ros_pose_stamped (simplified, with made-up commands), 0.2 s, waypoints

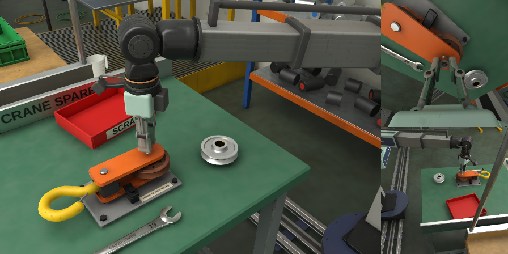R 780 -330 107, 0 0 -100, -77 -63 0, 18. Base. Camera 1075 203 581, -49 -64 -59, -79 61 0
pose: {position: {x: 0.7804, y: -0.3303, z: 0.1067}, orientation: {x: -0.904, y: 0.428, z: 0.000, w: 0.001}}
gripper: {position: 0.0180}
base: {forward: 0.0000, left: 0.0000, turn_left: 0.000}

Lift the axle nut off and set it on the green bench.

pose: {position: {x: 0.7784, y: -0.3312, z: 0.1237}, orientation: {x: -0.896, y: 0.444, z: 0.000, w: 0.001}}
gripper: {position: 0.0092}
base: {forward: 0.0000, left: -0.0003, turn_left: 0.000}
